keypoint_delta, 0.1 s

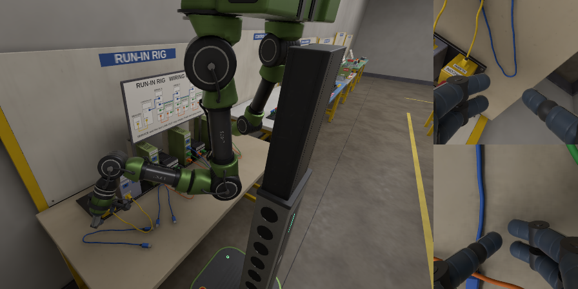R 89 803 1252, 0 100 0, -99 0 12, 5, tips 0 -12 145, 12 11 146, -12 11 146. L -362 600 518, -28 91 31, -19 27 -95, 30, tips 0 24 145, 12 -23 146, -12 -23 147. Base. Camera 843, 2 50 87, 100 -5 0

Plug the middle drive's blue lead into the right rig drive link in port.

R512522492502501500493500501t500500500i500501500m500501500 L500500500501499504499501496t500499500i500500500m500501500 B500500500
